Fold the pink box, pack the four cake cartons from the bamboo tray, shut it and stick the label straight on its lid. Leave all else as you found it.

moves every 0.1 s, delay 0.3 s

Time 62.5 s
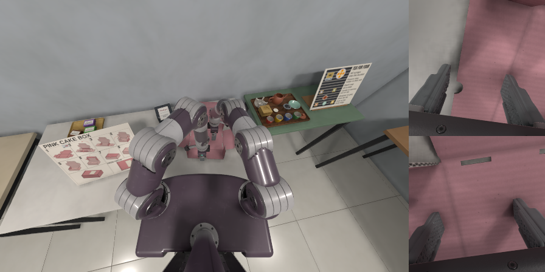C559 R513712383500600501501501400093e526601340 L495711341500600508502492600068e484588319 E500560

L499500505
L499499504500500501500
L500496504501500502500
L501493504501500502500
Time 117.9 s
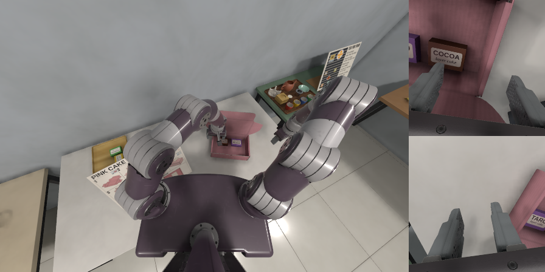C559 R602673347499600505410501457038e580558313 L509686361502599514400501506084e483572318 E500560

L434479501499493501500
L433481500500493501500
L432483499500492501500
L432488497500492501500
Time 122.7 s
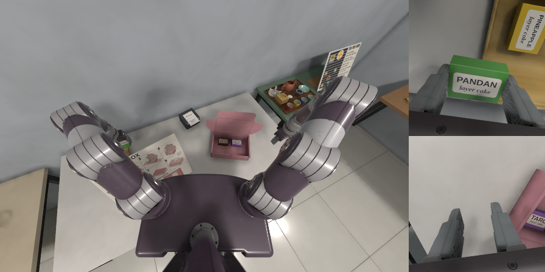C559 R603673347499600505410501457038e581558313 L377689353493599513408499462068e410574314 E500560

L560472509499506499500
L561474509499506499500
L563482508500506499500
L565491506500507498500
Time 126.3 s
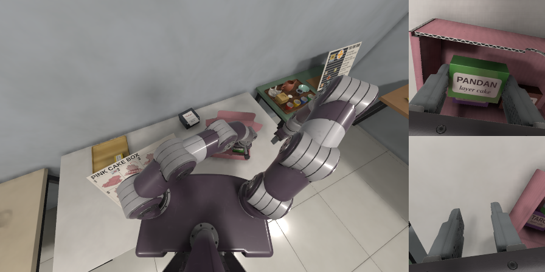C559 R602673347499600505410501457038e580558313 L553704345501599513401499512068e511601309 E500560

L499502499
L500499499500500500500
L499496499
L499481499
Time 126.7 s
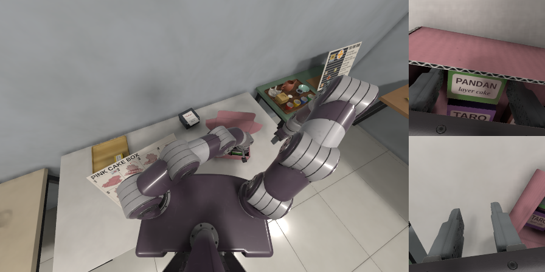C559 R602673347499600505410501457038e580558313 L553711345502599514401500512084e511605309 E500560

L499465500
L499457499
L495458500
L475466509500503500500
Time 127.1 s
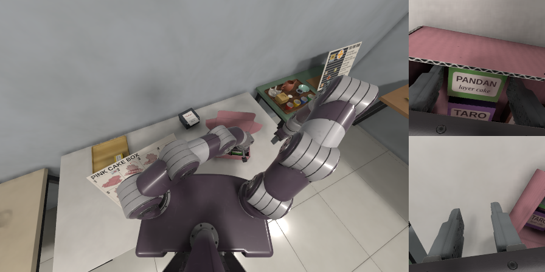C559 R602673347499600505410501457038e580558313 L553706345502599514401500512084e511598309 E500560

L452475518500505500500
L440480522499506501500
L438481523499507501500
L439481522500507501500
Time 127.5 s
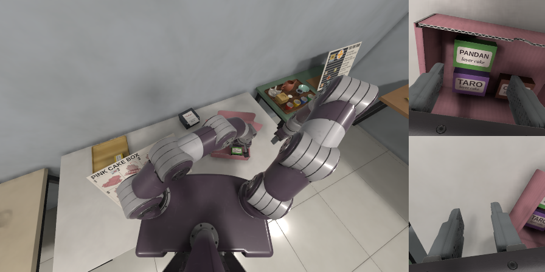C559 R602673348498600505410501457038e580558314 L546691348503599514401500515084e503583311 E500560

L439481520500507501500
L438481518500508501500
L436481515500509501500
L436481514500509501500
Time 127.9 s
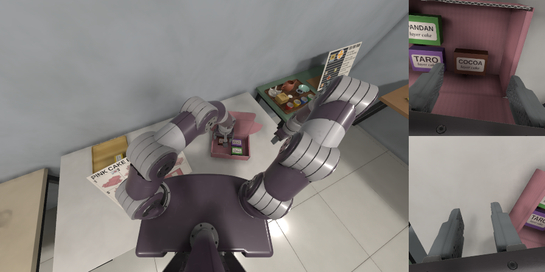C559 R602673347499600505410501457038e580558313 L521683358504599514403501524084e488571316 E500560

L436481513500509501500
L435483510500509501500
L434487506500509501500
L433493503500510501500
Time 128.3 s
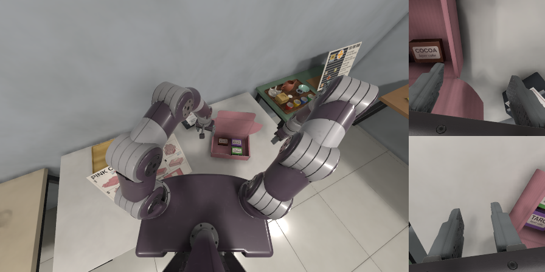C559 R602673347499600505410501457038e580558313 L494675365506599513407501537084e471563318 E500560

L432497500500510501500
L432501498500510501500
L433504496500510501500
L434509492500509501500
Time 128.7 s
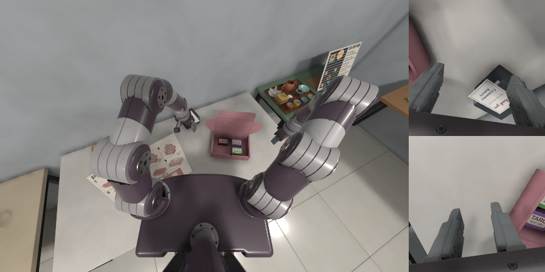C559 R603673347499600505410501457038e581558313 L467671368508599512413500550084e455559318 E500560

L434513489500509501500
L435515486500509501500
L436515483500509501503
L437515479500509501500
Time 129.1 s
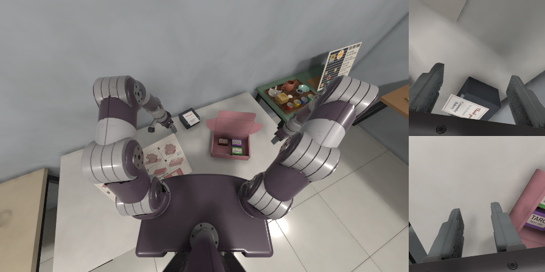C559 R603673347499600505410501457038e581558313 L439673366509599511421500562084e439562318 E500560

L438515477500509501500
L439516475500509501500
L440516472500509501500
L440515470500509501500
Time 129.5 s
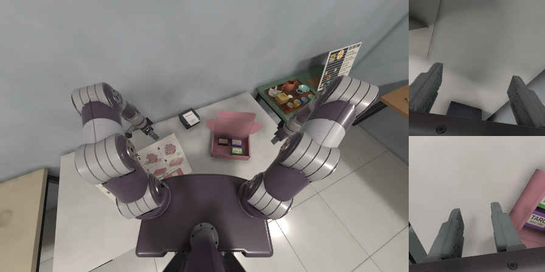C559 R603673347499600505410501457038e581558313 L412680359511599510431500572087e422568316 E500560

L441515469500508501500
L443515467500507501500
L444516465500506501500
L445516464500505501500
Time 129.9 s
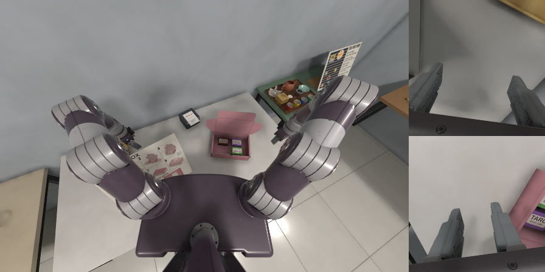C559 R603673347499600505410501457038e581558313 L386687347512599508441500581087e406576310 E500560

L449514465500504501500
L468509477
L488503490
hold
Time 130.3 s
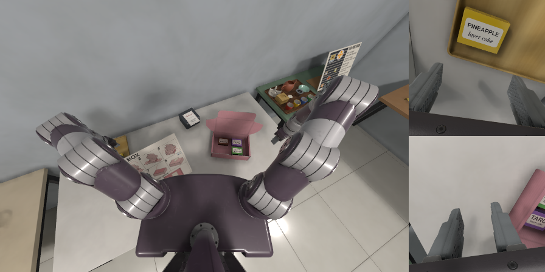C559 R603673347499600505410501457038e581558313 L363694333513599508448500585087e392586302 E500560

hold
hold
hold
L505518502500505501497
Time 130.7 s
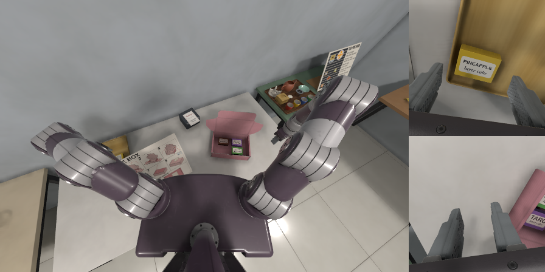C559 R603673348499600505410501457038e581558313 L357695329513599507449500586087e391588301 E500560

L509535504500510501500
L508536504500508500500
L503526501500503500496
L501513499
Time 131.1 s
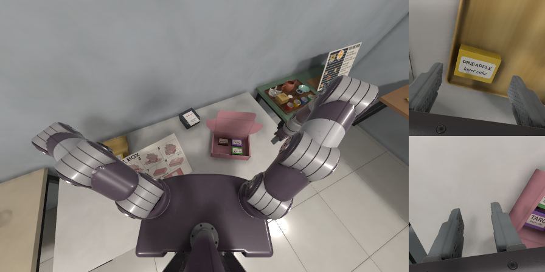C559 R603673348499600505410501457038e581558314 L359700330512599507453500588084e391593303 E500560

L501503498501500500496
hold
L501500499500500500496
hold
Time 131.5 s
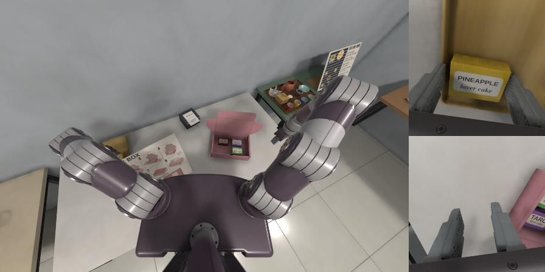C559 R603673347499600505410501457038e581558313 L360710331513599506458500591075e390599303 E500560

L500500500500500501496
hold
L500500500501500500496
hold
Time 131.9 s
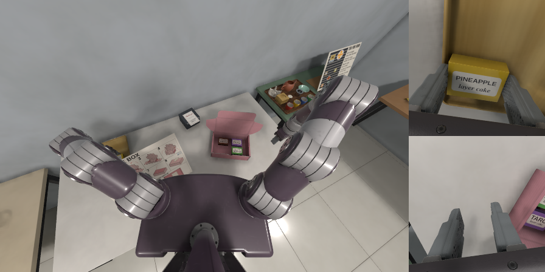C559 R603673348499600505410501457038e581558313 L360710331513599506458500591069e390599304 E500560

L501497500
L505484502500499500496
L512469506500498500500
L529466516500496500500e521466507
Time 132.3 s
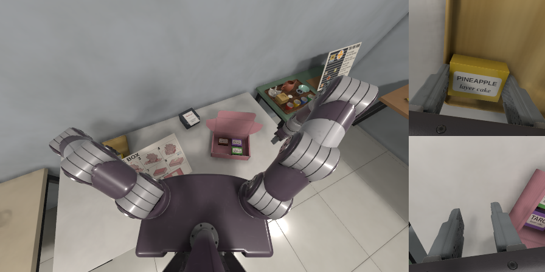C559 R603673348499600505410501457038e581558314 L360710331513599506458500591068e390599304 E500560

L547471525500494500500e532470513
Re501500500 L555475530500492500500e534471516
L557477530500491499500
L557477529500490499500
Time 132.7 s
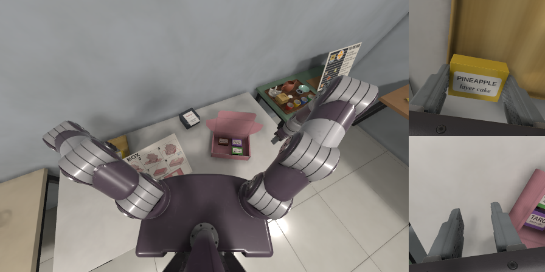C559 R603673348499600505410501457038e582558314 L369700336512599506453500588068e399587307 E500560

L556477528500489499500
L557477527501488498500
L557477526501488499500
L558477524500488499500
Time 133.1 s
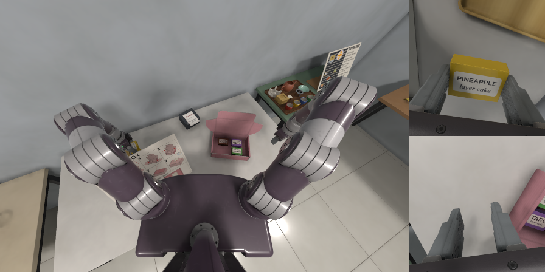C559 R603674347499600505410501457038e581559313 L393690348510599508441500581068e414575313 E500560

L560476523500487499500
L561476519500487499500
L561477516500487499500
L562478512501487499500
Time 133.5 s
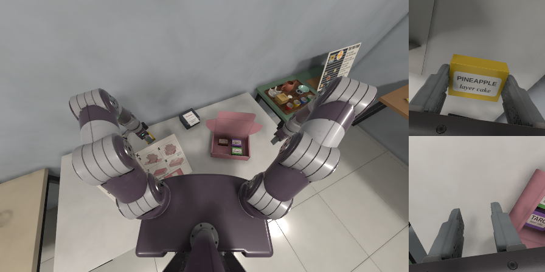C559 R603674347499600505410501457038e581559313 L417681360508599510428499569068e430566317 E500560

L563481509501487499500
L564489504500487499500
L565499500500487498500
L565506497500488498500
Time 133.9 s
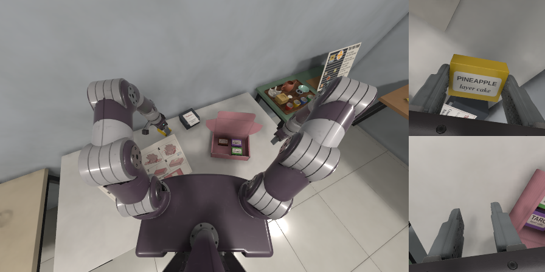C559 R603674347499600505410501457038e581559313 L444672366506599512415499553068e447559316 E500560

L565510493500489499500
L564513488500489499500
L563515485501490499500
L562517483501490499500
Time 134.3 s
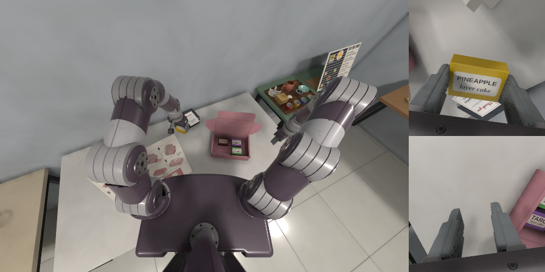C559 R603674347499600505410501457038e581559313 L471672366504599513407499537068e463560317 E500560

L562518482500491499500
L561519480500492499500
L560519478500494499500
L559519476500495498500
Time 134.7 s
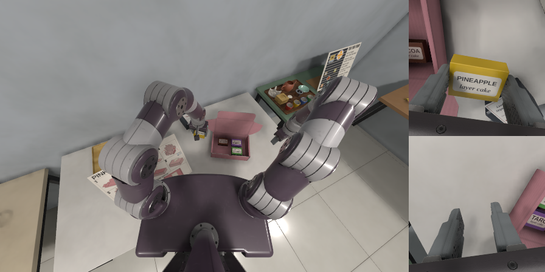C559 R603674347499600505410501457038e581559313 L498679360502599514402499522068e480567316 E500560

L555518477500496498500
L535511485501497499500
L512503494
L501499499500500499500
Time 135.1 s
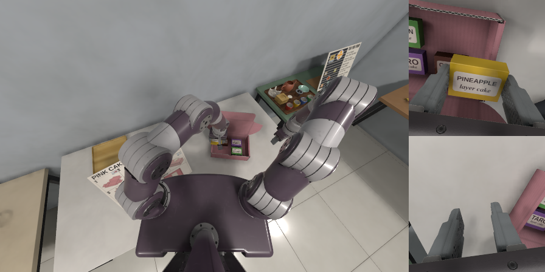C559 R602674347499600505410501457038e580559313 L523688351501599514401499513068e496577311 E500560

hold
hold
hold
hold
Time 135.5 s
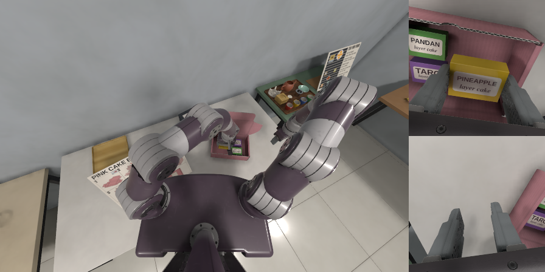C559 R602674347499600505410501457038e580559313 L529690348501599514401500511068e497578311 E500560

hold
L498499499
hold
hold
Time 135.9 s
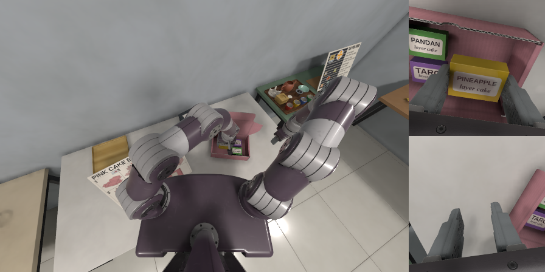C559 R602674347499600505410501457038e580559313 L530690348501599514401500511068e497578311 E500560

hold
L499518499500500500490
L498537500
L498544500
L498539500
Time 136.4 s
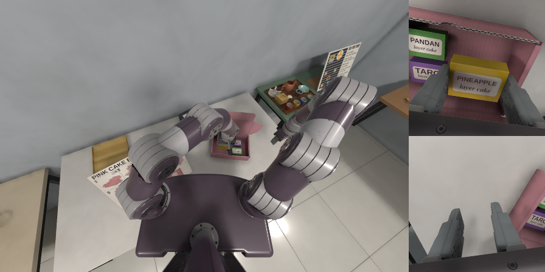C559 R602674347499600505410501457038e580559313 L530690348501599514401500511068e498580311 E500560

L498529499
L499519498501500499518
L499509498
hold
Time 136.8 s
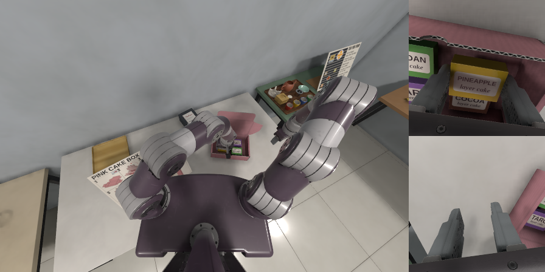C559 R602674347499600505410501457038e580559313 L529708348501599513401499511066e501594314 E500560

hold
L499496499
L499481499
L499465499
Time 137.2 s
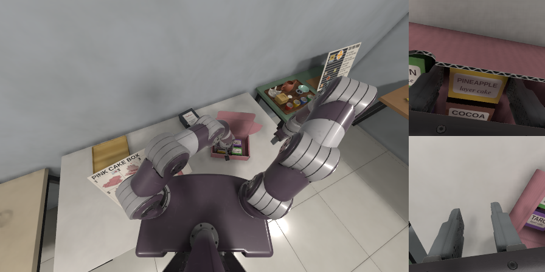C559 R602674347499600505410501457038e580559313 L529712348501599514401500511084e501596315 E500560

L499458499
R498498500500499500503 L497457501500501500497
R495494506501492500500 L485455509500507501497
R491491512503485500500 L473453518500513501494
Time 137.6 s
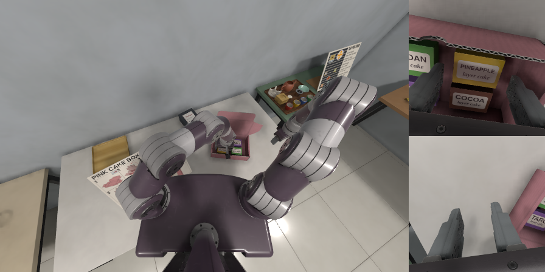C559 R602674347499600505410501457038e580559313 L529700348502599515401500511084e499586313 E500560

R488489515503482500500 L468454523501521501500
R487488515503481500500 L469455524502527502491
R488488514504481501500 L472458524502531502500
R489489514504481501503 L476461524502532502491
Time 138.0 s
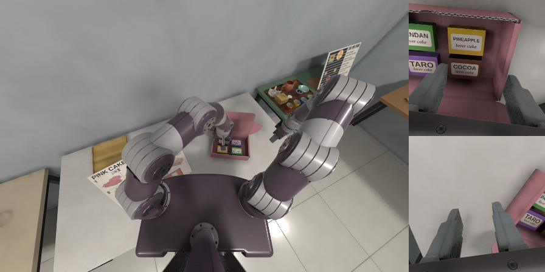C559 R599671352497600508419502442041e578557314 L520681355504599515405499530074e489570313 E500560

R489489514503481501500 L480470522502532502500
R488488515503481500500 L483479521503532502494
R488488515503482500500 L486486520503532502500
R488488515503482501500 L488490518503532502497
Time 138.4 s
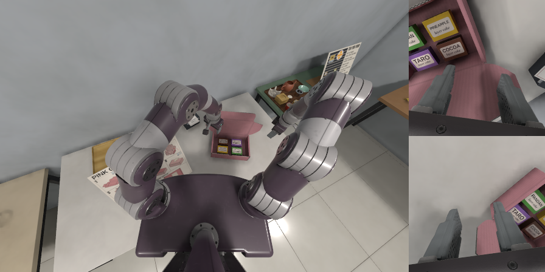C559 R595666359494599511439505421044e575556315 L510665365509598515428496570056e479560314 E500560

R488488515504481501500 L490493515503532502500
R488489514504481501503 L492493514503532502500
R488489514503481501500 L492494513503532502500
R489489513503483500500 L492494512502530501500
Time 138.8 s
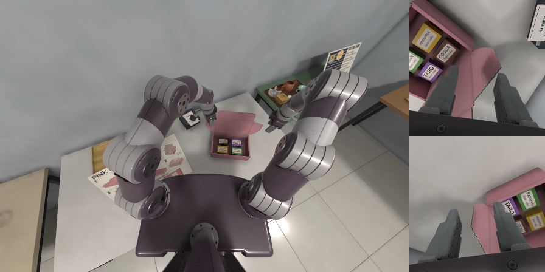C559 R590662365490599513463509407044e573555315 L506660373514598514469491595048e475560317 E500560

R493493508502490500500 L495496508501519500500
L497498502501507500497
L499499498501501500497
hold
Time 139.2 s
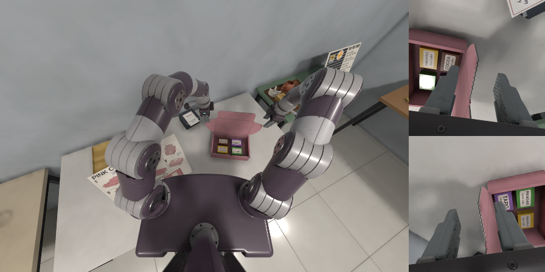C559 R586658371486598514486512402047e571555316 L503658378517598510508488599048e472562320 E500560

hold
hold
hold
hold
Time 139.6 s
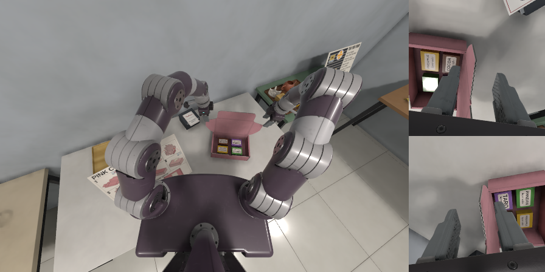C559 R586658371486598514486512402047e571555317 L503658378517598511509487599045e472561320 E500560

hold
R498498498
hold
R498498499500499500500
hold
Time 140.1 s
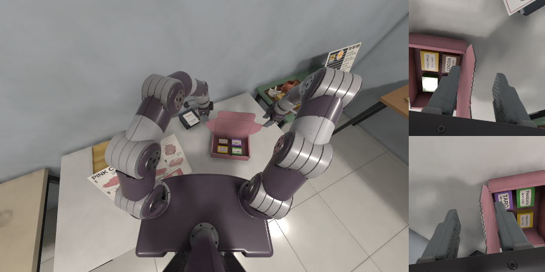C559 R586658371486598514486512402047e571555316 L503658378517598511509488599045e472561320 E500560

hold
R498511499496499500497 L498510499496500501500
R497522499492498501495 L498522498492501501497
R496527499491498501500 L498528499490501501500
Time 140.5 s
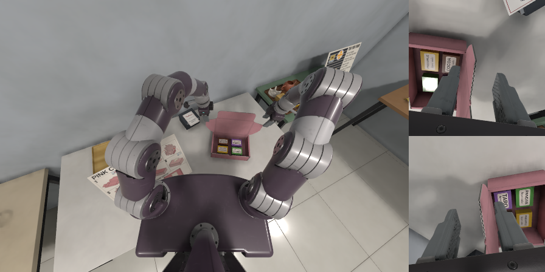C559 R585658371486598514486512402047e571555316 L503658378517598511509488599045e472561320 E500560

R497525499492498501460 L498526500491501501460
R497515498495499500460 L498515498495500500460
R498504498498500500487 L498504497499500500487
L498500497
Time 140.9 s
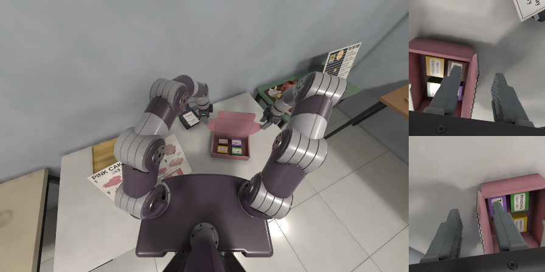C559 R584669370484599501489500401013e572564324 L502669378515599497511501599013e474571327 E500560

R498501498500502500500 L498500498500498500500
R497500494500514500500 L499500494500487500500
R495499488500527499500 L499499488500474500500
R492499483500536499500 L501499483500464501500
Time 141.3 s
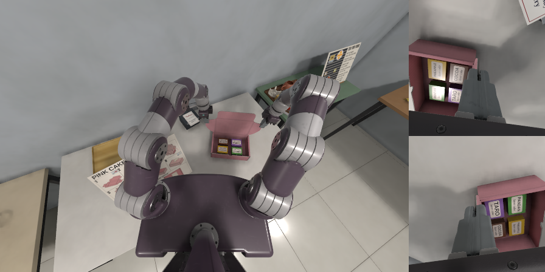C559 R584669371484599500488498401002e573565325 L502670378515599496509502600002e474572328 E500560

R489499482500540499500 L504499481500459501500
R487499483499542499500 L507499481500458501500
R485499485499542499500 L510499483500458501500
R483499488499542499500 L513499486500459501500
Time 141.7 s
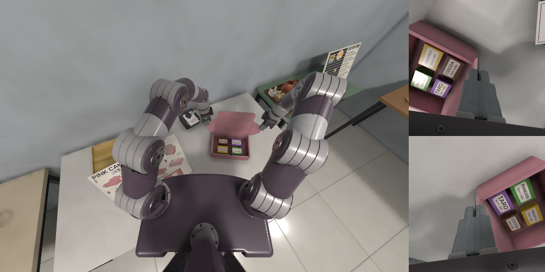C559 R582669365487599507444499417002e571559320 L503670372514599504462502592002e474566323 E500560

R481499491500542499500 L515499488500459501500
R481499494500542499500 L516499490500458501500
R480499496500542500500 L517499492500458500500
R480499500500542500500 L518500495500459500500
